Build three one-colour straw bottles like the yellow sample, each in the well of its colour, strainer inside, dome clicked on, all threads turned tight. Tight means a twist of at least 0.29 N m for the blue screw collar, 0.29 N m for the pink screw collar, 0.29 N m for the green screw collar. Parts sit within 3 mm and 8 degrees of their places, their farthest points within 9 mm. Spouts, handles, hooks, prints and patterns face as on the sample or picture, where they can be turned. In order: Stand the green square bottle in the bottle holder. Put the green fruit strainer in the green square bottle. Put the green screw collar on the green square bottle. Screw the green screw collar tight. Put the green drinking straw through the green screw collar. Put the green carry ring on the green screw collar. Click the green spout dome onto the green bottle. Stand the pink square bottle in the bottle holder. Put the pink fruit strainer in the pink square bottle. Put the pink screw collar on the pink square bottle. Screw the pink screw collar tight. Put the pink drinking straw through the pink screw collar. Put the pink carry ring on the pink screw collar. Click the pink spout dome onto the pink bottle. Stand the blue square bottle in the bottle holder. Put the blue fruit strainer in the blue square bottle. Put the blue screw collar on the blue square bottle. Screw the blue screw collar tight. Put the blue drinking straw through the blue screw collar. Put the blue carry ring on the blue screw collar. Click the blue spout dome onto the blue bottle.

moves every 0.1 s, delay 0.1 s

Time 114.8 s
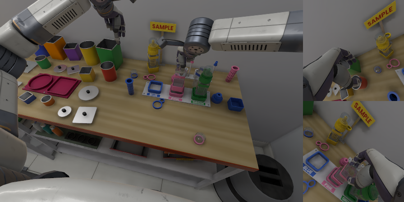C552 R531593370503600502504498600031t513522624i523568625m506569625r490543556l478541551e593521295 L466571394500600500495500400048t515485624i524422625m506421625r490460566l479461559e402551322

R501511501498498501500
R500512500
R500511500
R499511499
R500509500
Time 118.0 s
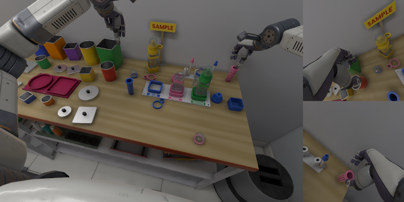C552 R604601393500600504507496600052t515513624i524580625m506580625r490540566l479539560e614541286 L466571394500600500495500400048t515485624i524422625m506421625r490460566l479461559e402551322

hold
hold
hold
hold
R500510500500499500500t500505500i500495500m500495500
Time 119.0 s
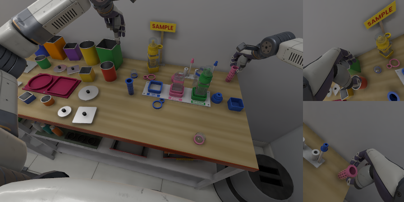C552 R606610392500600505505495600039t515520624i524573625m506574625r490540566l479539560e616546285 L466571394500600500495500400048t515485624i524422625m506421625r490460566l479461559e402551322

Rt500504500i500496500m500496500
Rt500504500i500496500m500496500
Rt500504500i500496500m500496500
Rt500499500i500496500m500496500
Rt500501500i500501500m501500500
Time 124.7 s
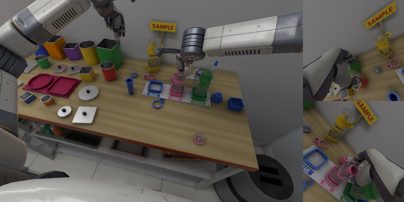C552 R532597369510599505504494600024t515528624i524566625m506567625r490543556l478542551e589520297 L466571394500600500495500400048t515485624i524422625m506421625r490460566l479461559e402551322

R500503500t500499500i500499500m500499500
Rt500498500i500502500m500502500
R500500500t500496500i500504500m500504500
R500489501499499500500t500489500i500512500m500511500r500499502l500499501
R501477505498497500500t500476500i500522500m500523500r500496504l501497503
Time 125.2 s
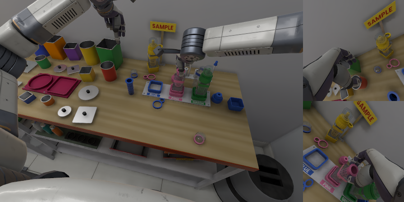C552 R532597369510599505504495600029t515525624i524570625m506570625r490543556l478542551e589520297 L466571394500600500495500400048t515485624i524422625m506421625r490460566l479461559e402551322

R501469519497494500500t500480500i500516500m500516500r500499505l500499504
R502472532496492500500t500490500r500499503l500500505e492500504
R502488543495491500500t500499500r500501504l501499504e485512512
R502508545495491500500l501499504e481525518
R502529537495491500500r500501503l501499503e482535519
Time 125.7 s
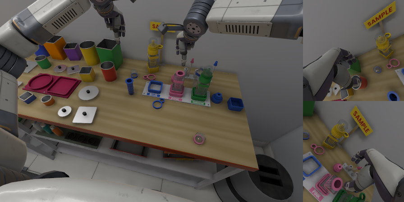C552 R532587383510600499492501600068t515505624i524588625m506588625r490541562l478539557e587520298 L466571394500600500495500400048t515485624i524422625m506421625r490460566l479461559e402551322

R502542526495491500500r500500502e485538516
R501550515496491499500e489537512
R501550509496491499500r500499501e490535510
R500543504497492499500r500499501
R500533502498494499500
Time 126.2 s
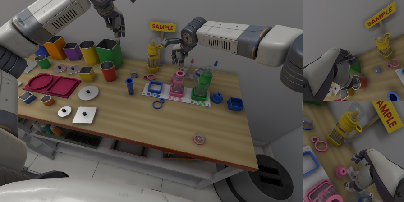C552 R533609393511599492477511597067t515506624i524588625m506588625r490541565l479539559e579538306 L466571394500600500495500400048t515485624i524422625m506421625r490460566l479461559e402551322

R499518500499497500500
hold
R500500500500500500500
hold
hold
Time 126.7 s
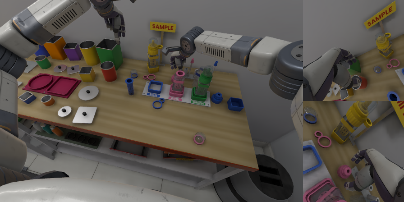C552 R533615393512599491473512596067t515506624i524588625m506588625r490540566l479539559e578545307 L466571394500600500495500400048t515485624i524422625m506421625r490460566l479461559e402551322

R501518501500499500500t500505500i499494500m500495500
R501534501500498500500
R500535500t500505500i500494500m500495500
R500521500t500504500i500494500m500495500
R500509500t500504500m500495500
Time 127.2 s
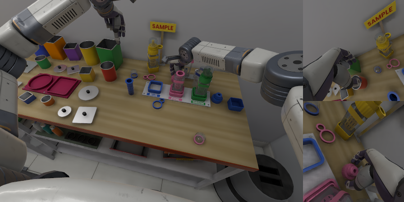C552 R533626393512599491471512595056t515511624i524581625m506583625r490540566l479539559e576551307 L466571394500600500495500400048t515485624i524422625m506421625r490460566l479461559e402551322

Rt500504500i500495500m500495500
Rt500504500i500495500m500495500
Rt500504500m500495500
Rt500499500i500501500m500495500
Rt500501500i500501500m500501500
Rt501515498i499494499m500495498r500500499l500500499
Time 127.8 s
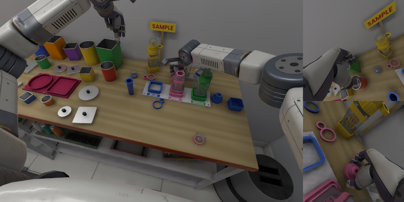C552 R533628393512599491471512595046t515514625i524575625m506575625r490540566l479539559e576553307 L466571394500600500495500400048t515485624i524422625m506421625r490460566l479461559e402551322

Rt502529494i499487498m500489497r500500497l500500497
Rt503536490i498482497m500483495l501500497
R500495500500499500500i498482496r500500497e500494501
R500487500500496500500t503535489i498481495m499481494r500500497l501501497
R499480500500490500500
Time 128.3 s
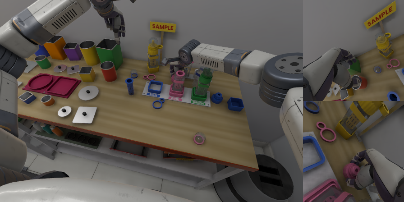C552 R533627393512599491471512595042t515517624i524574625m507575625r490540562l479539557e576552307 L466571394500600500495500400048t515485624i524422625m506421625r490460566l479461559e402551322

R500477499500485500500r500500497l500500498
R500478498500481500500i498482496r500501497l500500498
R500478499500480500500
R500478499500479500500
R500479498499480500500r499501498l500501499
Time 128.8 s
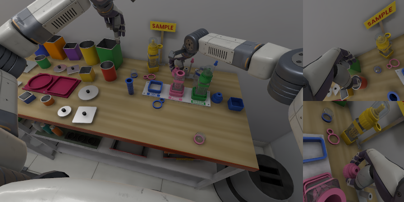C552 R533616393514599495447512584042t515517624i524574625m506574625r490541558l479540553e580549306 L466571394500600500495500400048t515485624i524422625m506421625r490460566l479461559e402551322

R499479497499479500500
R499479496500479500500e500497500
R500479496500480500500r500501499l500501499e499496500
R500478495500480500500e498494500
R499480494500480500500
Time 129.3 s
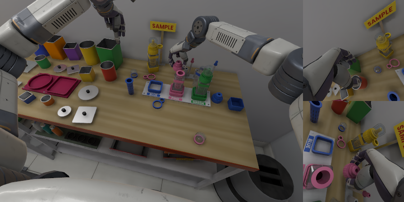C552 R533605392515599500421512560042t515517624i524574625m506574625r490542556l478541552e581548306 L466571394500600500495500400048t515485624i524422625m506421625r490460566l479461559e402551322

R499480493500479500500
R500480492500480500500
R500480490500479500500
R500482488500480500500
R499484485499480500500
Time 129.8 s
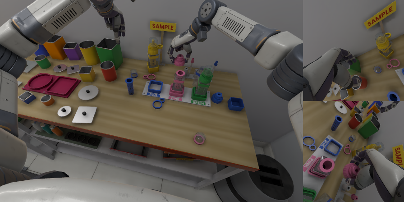C552 R533594388514599506405512528042t515517624i524574625m506574625r490543556l478542551e579546306 L466571394500600500495500400048t515485624i524422625m506421625r490460566l479461559e402551322

R499488483499480500500
R499492481500480500500e507496497
R499496479500480500500e509496497
R499498478499480500500
R499500478499479500500
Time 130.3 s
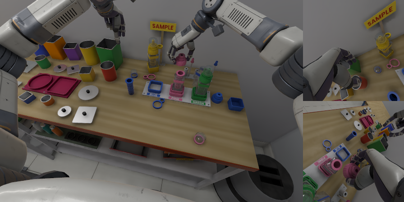C552 R532589379511599511401512493042t515517624i524574625m506574625r490543556l478542551e582544305 L466571394500600500495500400048t515485624i524422625m506421625r490460566l479461559e402551322

R499503479500480500500
R499507483500482500500
R499510489499485500500
R500508495499490500500
hold
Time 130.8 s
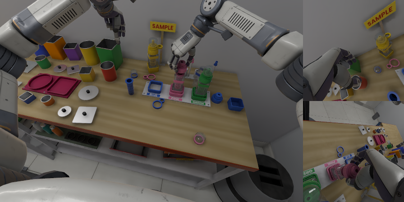C552 R531591370507599514409512461042t515517624i524574625m506574625r490543556l478542551e584546305 L466571394500600500495500400048t515485624i524422625m506421625r490460566l479461559e402551322

hold
hold
R501504499502499501500
R502508499504498502500
R502510500
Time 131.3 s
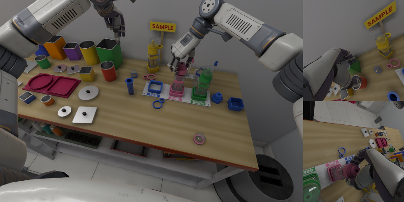C552 R531593370506599514411512457042t515517624i524574625m506574625r490543556l478542551e584547305 L466571394500600500495500400048t515485624i524422625m506421625r490460566l479461559e402551322

R501509500
R499508500501500500500
R499508500501502500500
R500506500500514500500e513500495
R500503500500529500500e523494490
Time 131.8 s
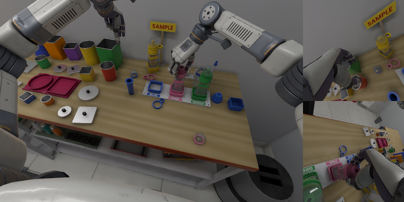C552 R532597370505598518411512457042t515517624i524574625m506574625r490543556l478542551e587550304 L466571394500600500495500400048t515485624i524422625m506421625r490460566l479461559e402551322

R500501501500543500500
R499501501500550500500
R499501502500551500500e521478487
R499501501501549500500
R500501501501548500500e503466494
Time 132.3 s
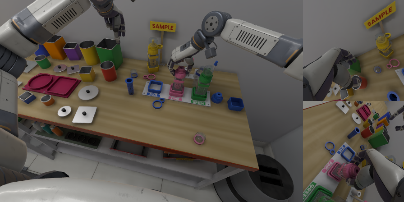C552 R532598370515598510404513525042t515517624i524574625m506574625r490543556l478542551e598545298 L466571394500600500495500400048t515485624i524422625m506421625r490460566l479461559e402551322

R500501501500548500500
R500501502500549500500
R500501502500549500500e480474504
R500501501500551500500
R501501502500554500500
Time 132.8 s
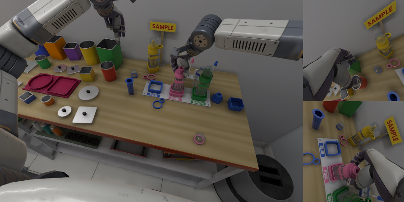C552 R532598370518598495455512589042t514517624i524574625m506574625r490543556l478542551e595529297 L466571394500600500495500400048t515485624i524422625m506421625r490460566l479461559e402551322

R501501502500556500500e463488512
R501501502500558500500
R501501501500558500500e457498513
R501501501500557500500
R501500501500556500500
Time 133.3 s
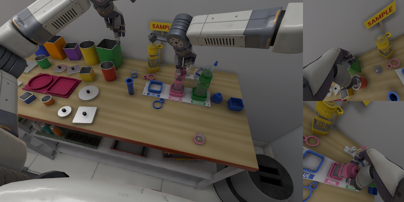C552 R532598370506598483548512587042t514517624i524574625m506574625r490543556l478542551e578524303 L466571394500600500495500400048t515485624i524422625m506421625r490460566l479461559e402551322

R501500500499550500500e472527512
R501501499499541500500e480532511
R501501499499525500500
R500501499500510500500i498481495
hold
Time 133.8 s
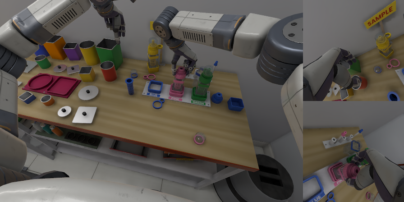C552 R532598370492598483595513528042t514517624i524574625m506574625r490543556l478542551e564535307 L466571394499600500495500400048t515485624i524422625m506421625r490460566l479461559e402551322

hold
hold
Rt502520496i499489498m500490497
Rt500502500i500499500m500499500
Rt500498500i500502500m500502500
Rt500497500i500504500m500504500
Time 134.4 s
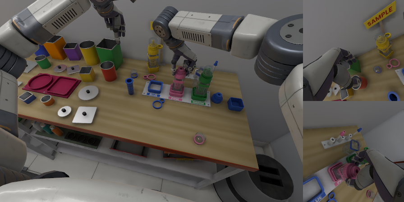C552 R532598370492598484596512527045t514515624i524575625m506575625r490543556l478542551e564535308 L466571394500600500495500400048t515485624i524422625m506421625r490460566l479461559e402551322

Rt500492500i500508500m500508500r500499502l500499501
Rt500494500i499509500m500508500r500499504l501498503
Rt500497500i499504500m500503500l501498505
Rt501501500r500499506
R500499500502500499500i500498500e503505501
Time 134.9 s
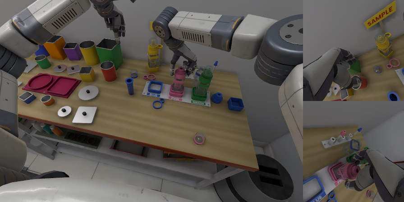C552 R532598370492598484596512527059t514509624i523584625m506583625r490541560l479539555e564535308 L466571394500600500495500400048t515485624i524422625m506421625r490460566l479461559e402551322

R500499499506500497500r500499505l500500502e507506501
R500500498510500495500t500501500r500500502e510506500
R500500498511500494500r500500502l500500502
R499500498510494495500
R499500499506480498500l501500502
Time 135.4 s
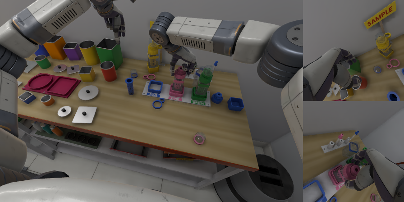C552 R532598370499600497596502528057t515511624i524582625m506583625r490540565l478539558e567537308 L466571394500600500495500400048t515485624i524422625m506421625r490460566l479461559e402551322

R500500500501465500500e533497493
R501500500499453500500
R501501500500447500500
R501501499500444500500
R500500499500444501500e546502480
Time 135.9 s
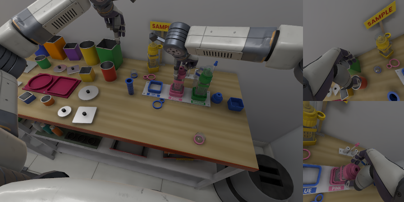C552 R532598370500600500553500585057t515511624i524582625m506583625r490540566l479539560e584535303 L466571394500600500495500400048t515485624i524422625m506421625r490460566l479461559e402551322

R500500500500443501500
R500500500500445501500
R500500500500452501500
R500500501500457501500
R500500501500459501500
